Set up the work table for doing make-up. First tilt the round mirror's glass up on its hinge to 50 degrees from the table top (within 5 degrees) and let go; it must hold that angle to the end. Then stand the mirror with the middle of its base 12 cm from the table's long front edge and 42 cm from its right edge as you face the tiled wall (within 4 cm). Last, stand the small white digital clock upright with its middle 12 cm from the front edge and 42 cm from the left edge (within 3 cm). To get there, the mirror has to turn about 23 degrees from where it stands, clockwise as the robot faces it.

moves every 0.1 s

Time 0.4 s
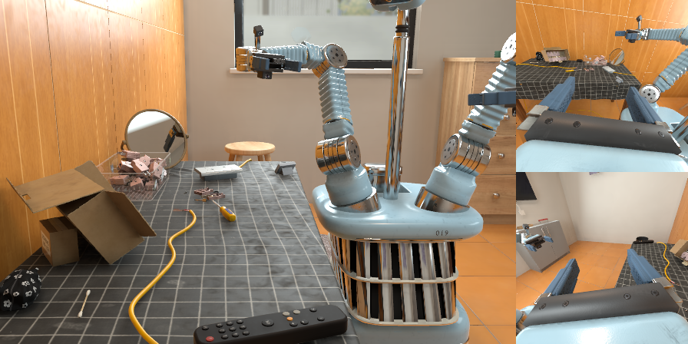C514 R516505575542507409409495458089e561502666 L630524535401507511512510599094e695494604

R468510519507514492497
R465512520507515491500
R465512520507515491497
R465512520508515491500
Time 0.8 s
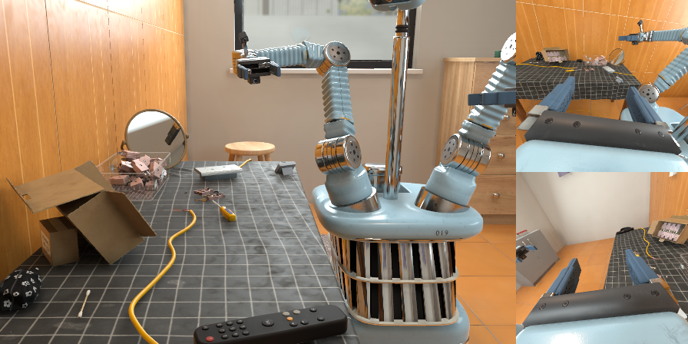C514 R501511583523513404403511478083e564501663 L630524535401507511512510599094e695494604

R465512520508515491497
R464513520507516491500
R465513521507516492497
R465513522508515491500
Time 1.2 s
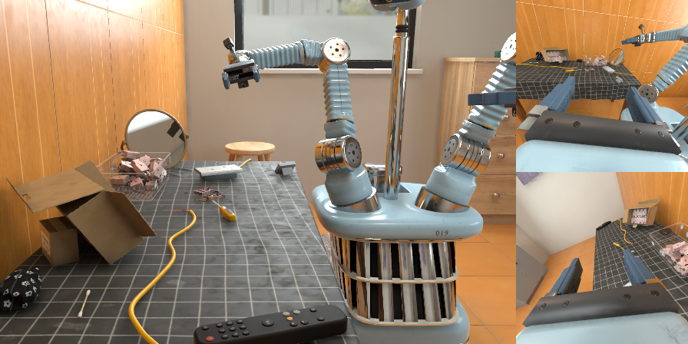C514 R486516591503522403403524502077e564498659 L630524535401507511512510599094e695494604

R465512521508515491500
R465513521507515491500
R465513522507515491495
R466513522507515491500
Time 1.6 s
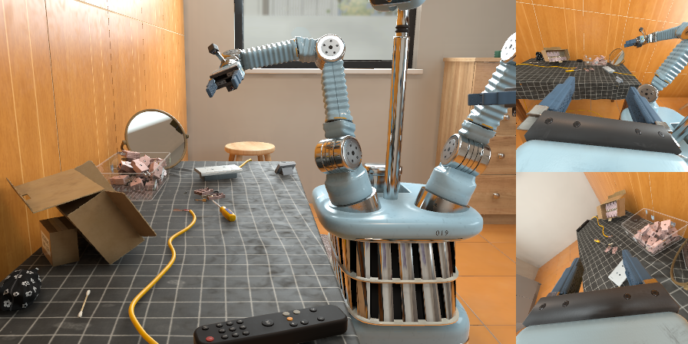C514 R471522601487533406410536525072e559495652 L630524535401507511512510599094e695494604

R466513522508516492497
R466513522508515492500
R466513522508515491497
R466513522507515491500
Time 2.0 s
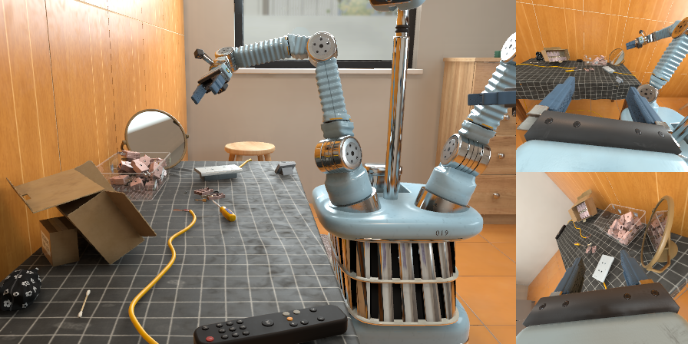C514 R457528610472546415424543548066e552493645 L630524535401507511512510599094e695494604

R466513523507516491497
R466513523507516491500
R466513523508515491497
R470512520507514492500
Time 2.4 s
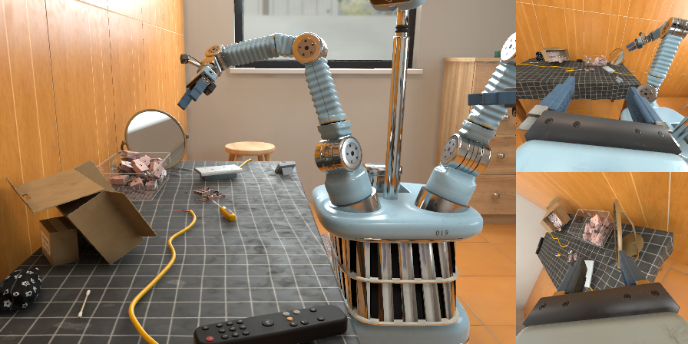C514 R443534619462559428442546568060e541493636 L630524535401507511512510599094e695494604

R476509515505511494500
R485505511503507497500
R494501505502503499500
hold
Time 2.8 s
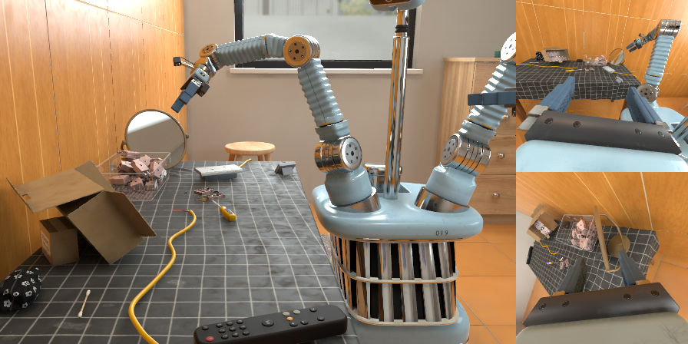C514 R438537623459563434450545574060e534494630 L630524535401507511512510599094e695494604

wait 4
R501498501
hold
hold
R499499499500500500494
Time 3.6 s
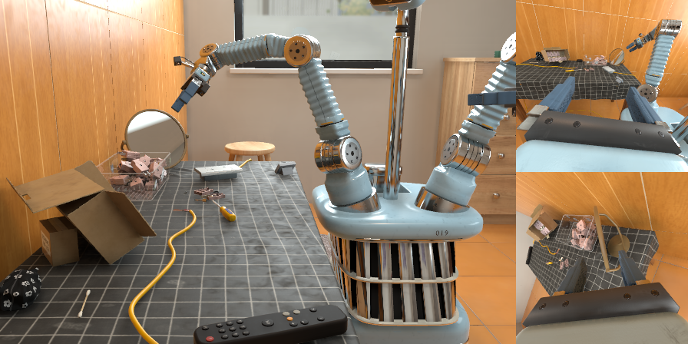C514 R438536623459563434450545574060e535494630 L630524535401507511512510599094e695494604

R495505493500499500500
R489512487500498500491
R484519480
R482521477500498500494
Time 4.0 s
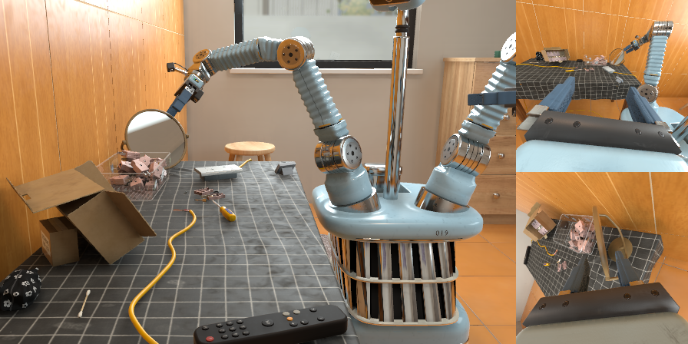C514 R433543616461563433449545573042e529496625 L630524535401507511512510599094e695494604

R486519479
R490515484500500501494
R494509489
R496505493500500500464
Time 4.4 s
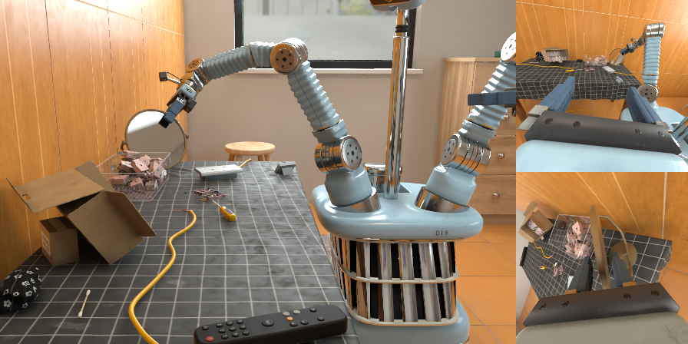C514 R429549610461563433448545573036e524498618 L630524535401507511512510599094e695494604

R498501497
hold
hold
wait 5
R499499502496500498500
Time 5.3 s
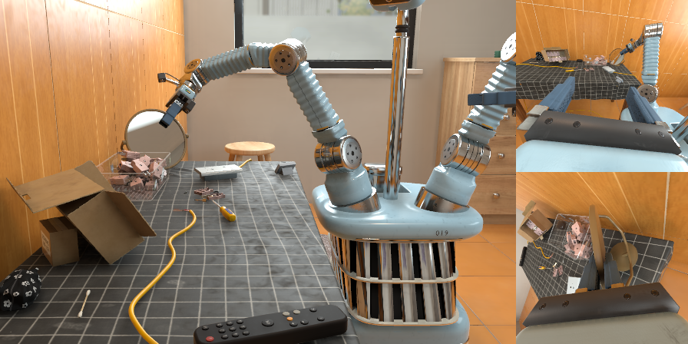C514 R428549609461564433448545573014e523499617 L630524535401507511512510599094e695494604

R499500503492501495500
R498502504489501493500
R497503505488500491500
R497504506488500491500
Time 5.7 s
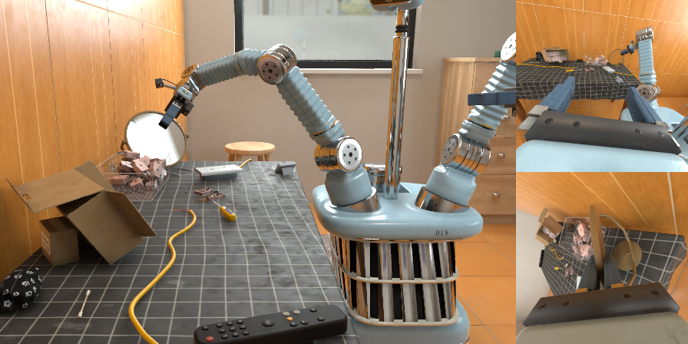C514 R427550610468556424453561565015e512506612 L630524535401507511512510599094e695494604

R497504506488501492500
R498503504490501493500
R498503503492500494500
R499502503494500496500
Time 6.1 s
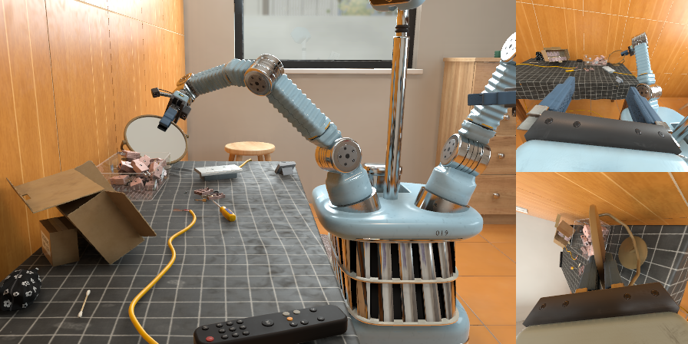C514 R426552612474547416461575554014e504513613 L630524535401507511512510599094e695494604

R499501502496501498531
Re501499504
R500500501501500500500
R501498501
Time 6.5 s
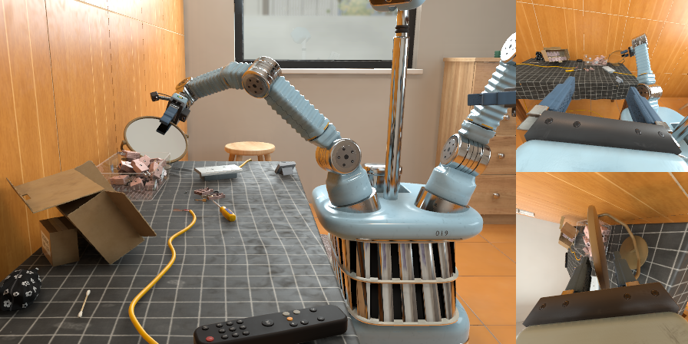C514 R426553612474544414464578551046e503514615 L630524535401507511512510599094e695495604

hold
hold
hold
R503494508
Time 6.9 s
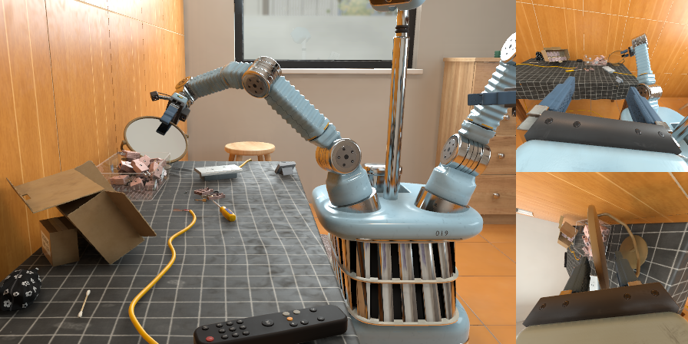C514 R426553612474545414463578551045e503514615 L630524535401507511512510599094e695495604

R506490516e502497511
R508487523e504495518
R508486525e504496519
R507487522e503498516
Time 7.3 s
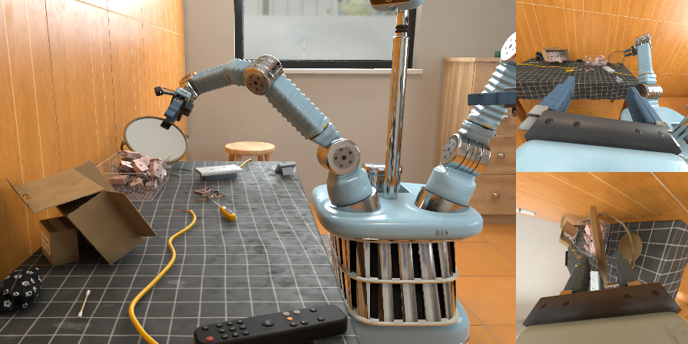C514 R428549621474545414463578551045e504512621 L630524535401507511512510599094e695494604

R505490516e503498512
R503494509
hold
hold
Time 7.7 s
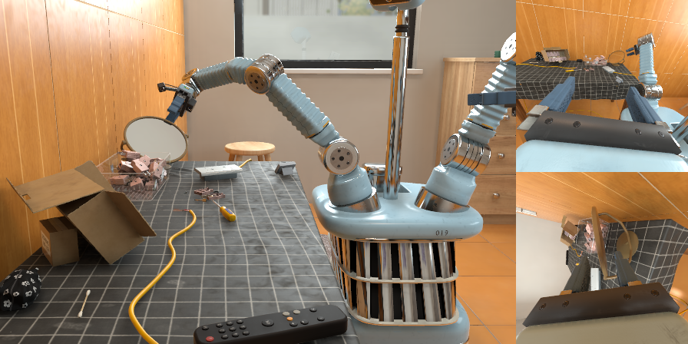C514 R429546625474545414463578551045e505512624 L630524535401507511512510599094e695494604

hold
R498501493500500500497
R495504485
R493507479
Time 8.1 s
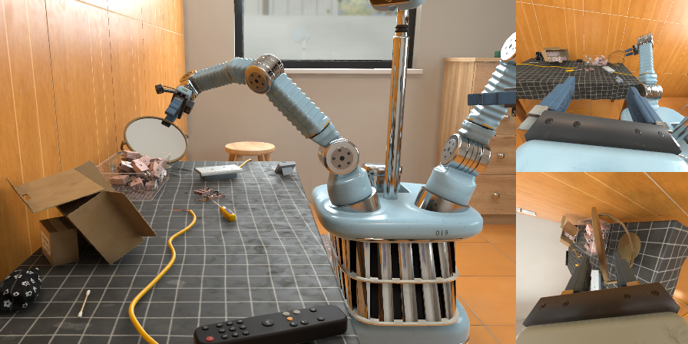C514 R428548622475545414463578551042e505511623 L630524535401507511512510599094e695494604

R492508478500499499496
R493507481
R495505486
R497502491
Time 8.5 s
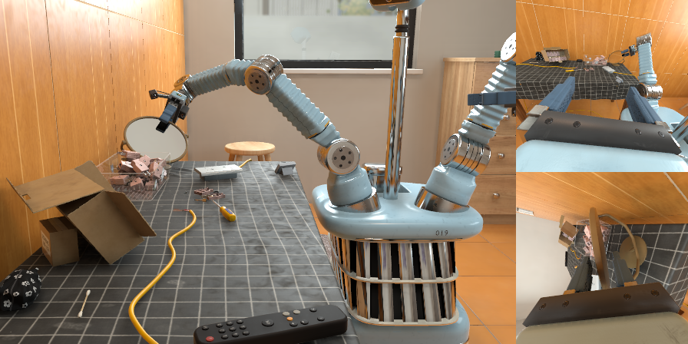C514 R425552613476545414464578551038e505512620 L630524535401507511512510599094e695494604

R498500494500500500461
R499500497
hold
hold
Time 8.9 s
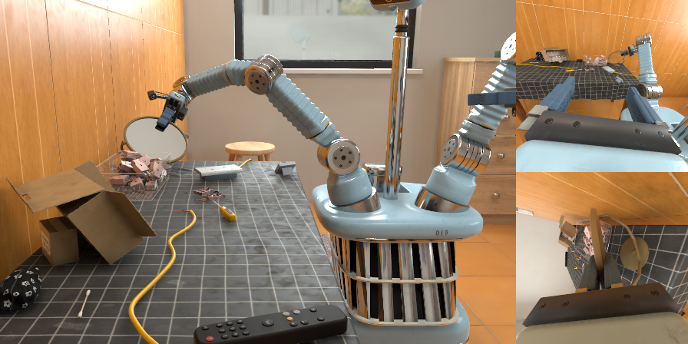C514 R424552612476545414464578551015e505512620 L630524535401507511512510599094e695494604

R503492500
R506483501
R510469502497500499500
R513460503493500496500
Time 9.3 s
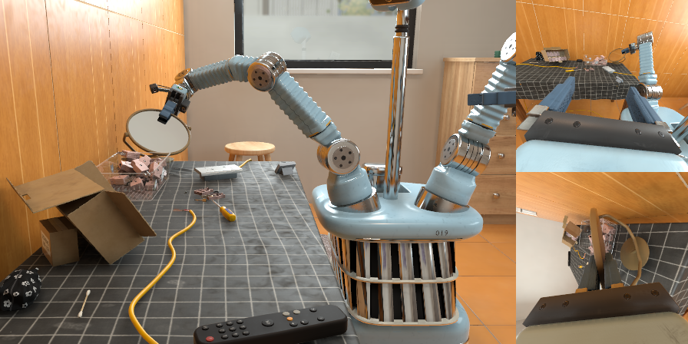C514 R426546612476545414465579551015e507510620 L630524535401507511512510599094e695494604

R515455503490500494500
R518454500490500494500
R523460492491500495500
R528467483493500496500
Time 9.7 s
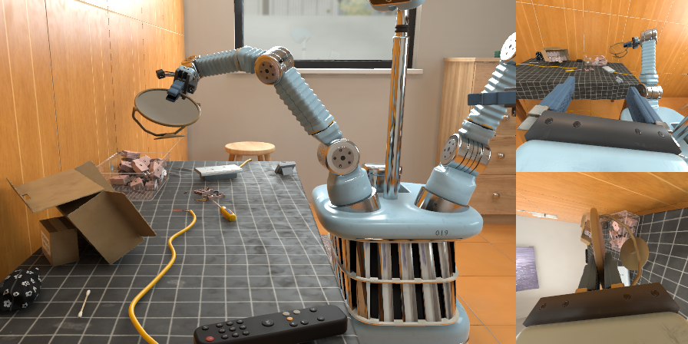C514 R435527610480535408473588539014e513505622 L630524535401507511512510599094e695494604

R532478475496499498500
R533487471
R533494468499499500500
R533498467499498500500
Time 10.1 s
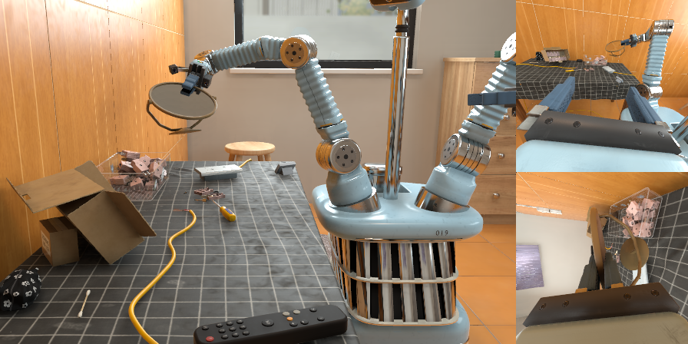C514 R449524597481533407474589537014e531495623 L630524535401507511512510599094e695494604

R533501466
R532501466
R532501466
R532501467500498500500
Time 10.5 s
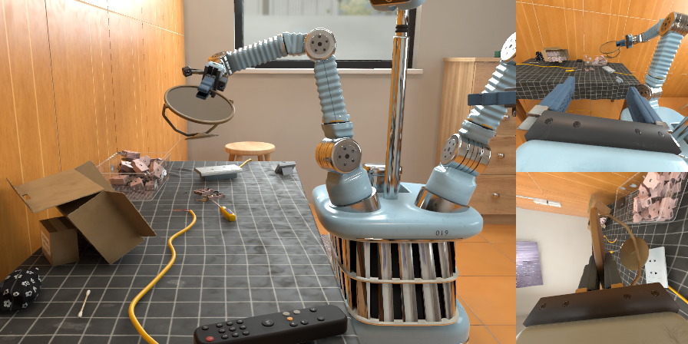C514 R462525582482533407473589537014e548490628 L630524535401507511512510599094e695494604

R532501467
R531501466
R531501466499499500500e525499503
R532501466499498500500
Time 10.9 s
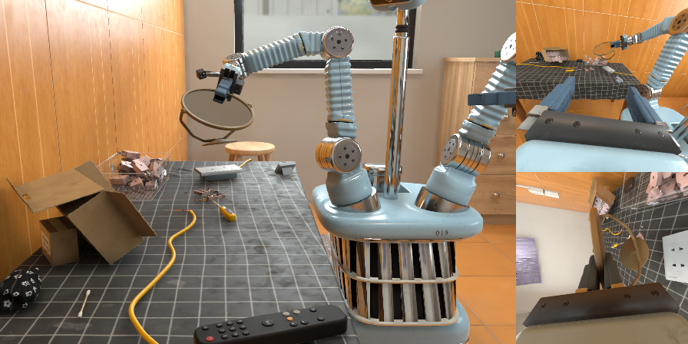C514 R475526568484533407472589536014e561489631 L630524535401507511512510599094e695494604

R531501467
R531501467
R531502467499499500500
R531504466
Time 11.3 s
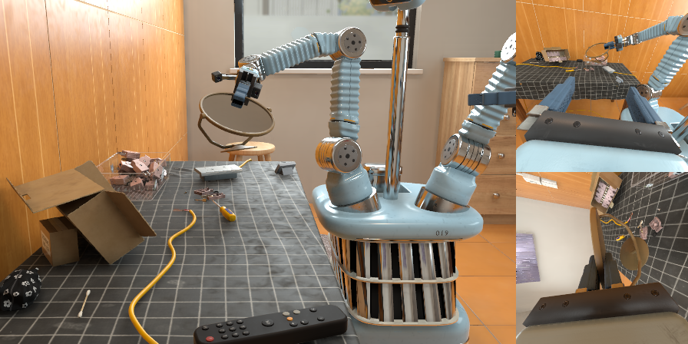C514 R488528553485533407472589536014e570489633 L630524535401507511512510599094e695494604

R531507467499498500500
R529510469e508501501
R525515473
R521518478
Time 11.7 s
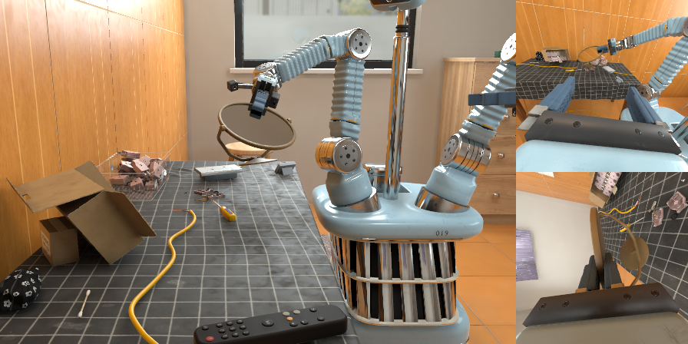C514 R500534540486533407471589536014e573490634 L630524535401507511512510599094e695494604

R514519486499499499500
R507519492
R503517497
R501513500
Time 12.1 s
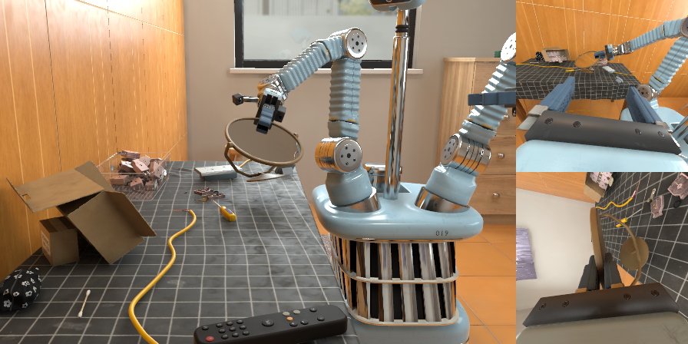C514 R503542537487533406471589535014e570490634 L630524535401507511512510599094e695494604

R500509501
R500507501
R500503501
hold
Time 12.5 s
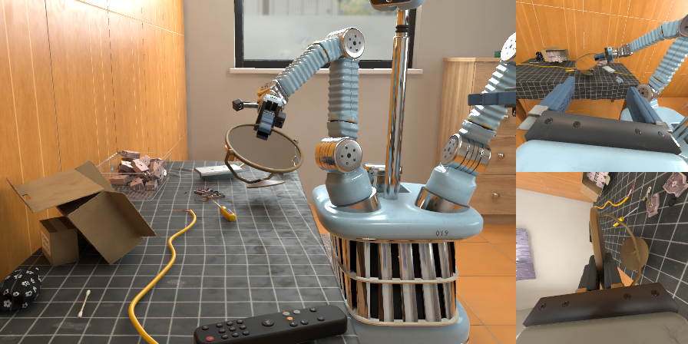C514 R503546537487533406472589535014e568490634 L630524535401507511512510599094e695494604

hold
R500499500501500502500
R501501500503500504500
R501502500505500505500
R501502500505500505500
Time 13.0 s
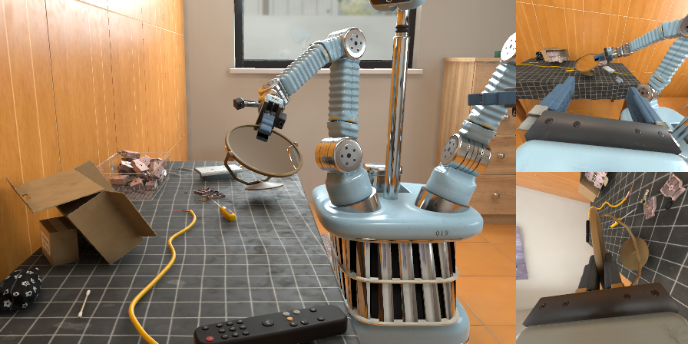C514 R503547537485537408468586540014e569490633 L630524535401507511512510599094e695494604

R501502499504500504500
R501502500504500504500
R501503500505500504500
R501503500504500504500
